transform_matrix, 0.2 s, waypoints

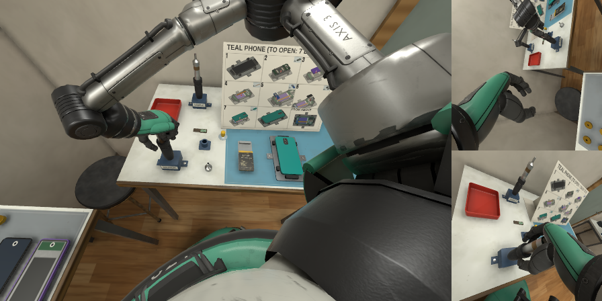R 431 -51 933, 2 -1 -100, 38 -93 2, 41, tips 14 19 124, 24 75 126, 6 75 125, -10 42 58, -22 41 52. L 458 311 1115, 41 9 -91, -24 97 -1, 32, tips 15 -23 124, 24 -70 125, 6 -71 125, -10 -40 66, -21 -39 59. Base. Head -32 51. Camera 107 -39 1308, 45 -33 -83, -53 -85 5
right matrix: 0.926 0.376 0.020 0.431 0.376 -0.926 -0.010 -0.051 0.014 0.017 -1.000 0.933; gripper: 0.041; thumb: 0.014 0.019 0.124; index: 0.024 0.075 0.126; middle: 0.006 0.075 0.125; ring: -0.010 0.042 0.058; little: -0.022 0.041 0.052
left matrix: -0.880 -0.239 0.411 0.458 -0.219 0.971 0.095 0.311 -0.422 -0.007 -0.907 1.115; gripper: 0.032; thumb: 0.015 -0.023 0.124; index: 0.024 -0.070 0.125; middle: 0.006 -0.071 0.125; ring: -0.010 -0.040 0.066; little: -0.021 -0.039 0.059
base: 0.000 0.000 0.000
head: -0.557 0.891

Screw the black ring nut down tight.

right matrix: 0.649 0.760 0.019 0.431 0.760 -0.649 -0.009 -0.052 0.006 0.020 -1.000 0.932; gripper: 0.043; thumb: 0.015 0.018 0.124; index: 0.024 0.076 0.126; middle: 0.006 0.076 0.125; ring: -0.010 0.041 0.064; little: -0.021 0.040 0.056
left matrix: -0.880 -0.239 0.411 0.458 -0.219 0.971 0.096 0.310 -0.422 -0.006 -0.907 1.115; gripper: 0.033; index: 0.024 -0.071 0.125; ring: -0.010 -0.041 0.065
